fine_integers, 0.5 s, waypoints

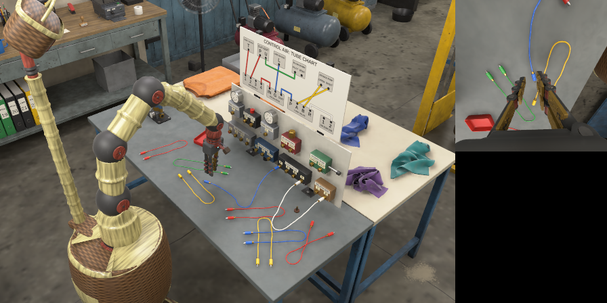R 559 -18 97, 0 10 -100, -100 0 0, 26. Base. Camera -584 -1046 1394, 61 50 -61, 62 -78 -2
55887,-1807,9736,-21666,21741,1079,2637,0,0,0

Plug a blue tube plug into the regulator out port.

55167,309,4196,-23703,19576,1139,2639,0,-4,0
